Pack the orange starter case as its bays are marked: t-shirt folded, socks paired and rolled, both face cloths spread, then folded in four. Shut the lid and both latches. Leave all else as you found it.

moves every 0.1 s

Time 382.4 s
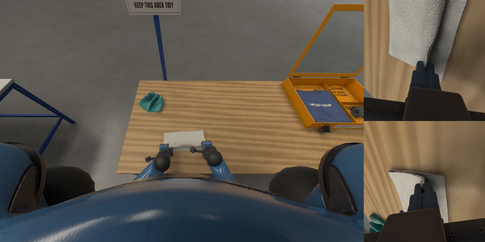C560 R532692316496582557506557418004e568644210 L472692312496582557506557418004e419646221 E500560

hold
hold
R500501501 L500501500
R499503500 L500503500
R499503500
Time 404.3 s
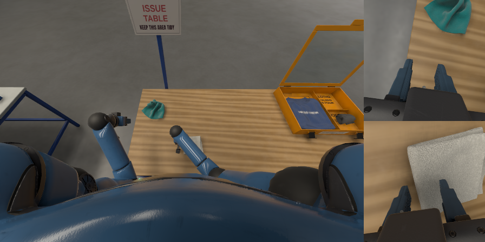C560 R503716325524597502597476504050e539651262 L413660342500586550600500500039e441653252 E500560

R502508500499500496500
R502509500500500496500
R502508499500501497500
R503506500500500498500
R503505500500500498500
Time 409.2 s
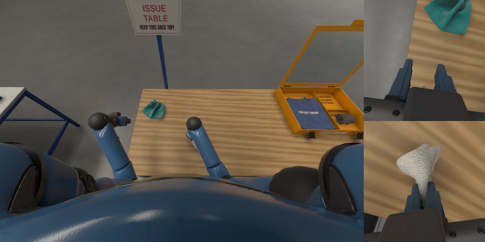C560 R519692329511599510573485566012e548653254 L413660342500586550600500500039e441653252 E500560

R506488504503489497500
R507488505503489497500
R508489505503489497500
R507488506504490497500
R507488507505490496500
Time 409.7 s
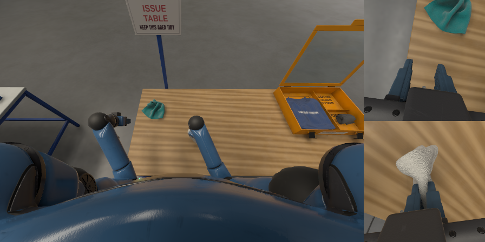C560 R523685332514597519558477578012e548653253 L413660342500586550600500500039e441653252 E500560

R507488507505490496500
R508488507505491496500
R509487508506491496500
R509487508506491497500
R509486509506492497500
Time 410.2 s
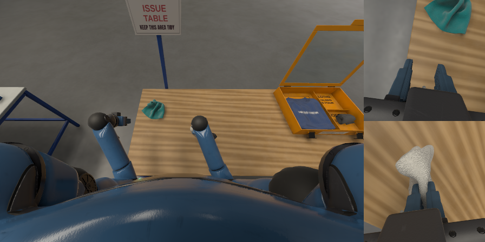C560 R528678336516594531542465584012e550653251 L413660342500586550600500500039e441653252 E500560

R509485510507493497500
R509484512508494496500
R511483514508494496500
R512483515509494496500
R512482516509495496500
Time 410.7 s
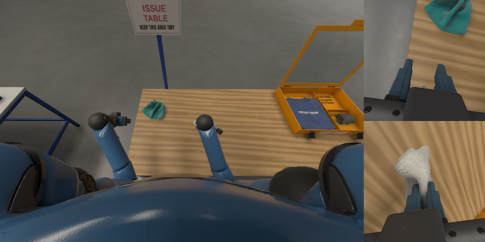C560 R533670343517588545531452582012e550653250 L413660342500586550600500500039e441653252 E500560

R511483515509496497500
R507489510506497498500
hold
hold
hold
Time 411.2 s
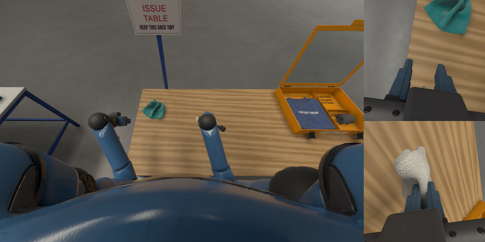C560 R536666347518583553526445579012e550653249 L413660342500586550600500500039e441653252 E500560

R500500500501500500500
hold
hold
hold
hold
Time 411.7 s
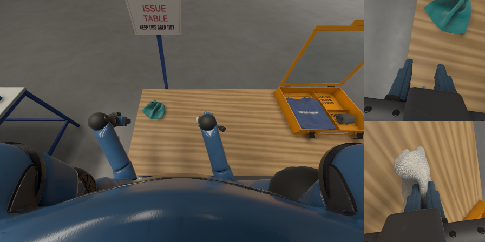C560 R536666347518583553526444579012e550653249 L413660342500586550600500500039e441653252 E500560

hold
hold
hold
hold
hold
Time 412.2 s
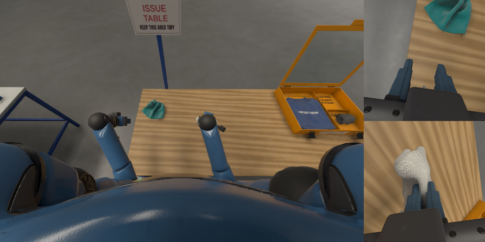C560 R536666347518583553526444579012e551653249 L413660342500586550600500500039e441653252 E500560

hold
hold
hold
hold
hold
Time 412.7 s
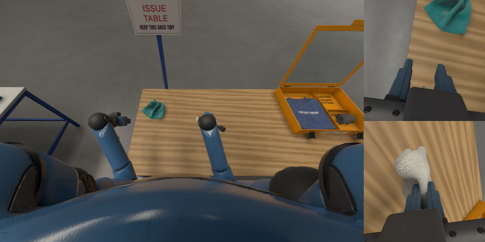C560 R536666347518583553526444579012e551653249 L413660342500586550600500500039e441653252 E500560

hold
hold
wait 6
B500498500
B499495501
B498492502
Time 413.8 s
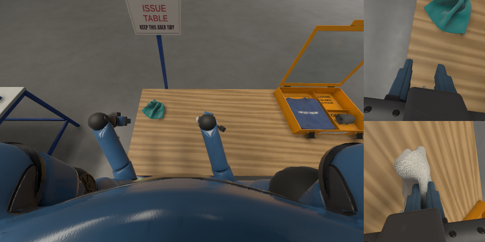C560 R536666347518583553526444579012e551653249 L413660342500586550600499500039e442653252 E500560

B498489502
B498486502
B497483503
B497480503
B497478503
